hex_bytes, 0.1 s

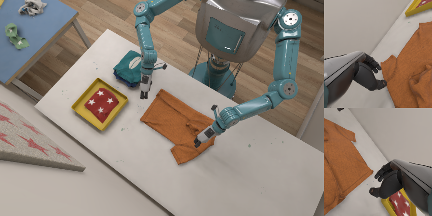R -134 1078 487, -5 100 -6, -30 -7 -95, 32, tips 15 24 124, 21 70 125, 4 70 125. L 152 1077 218, -6 100 -7, 79 9 60, 34, tips 15 -23 124, 21 -72 126, 4 -72 126. Base. Camera 1196, -4 94 35, 100 5 0

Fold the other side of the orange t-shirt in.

800800800800800800AC4800800800800800800800800800800800800800800800A3B80080080080080080080080080081B800800
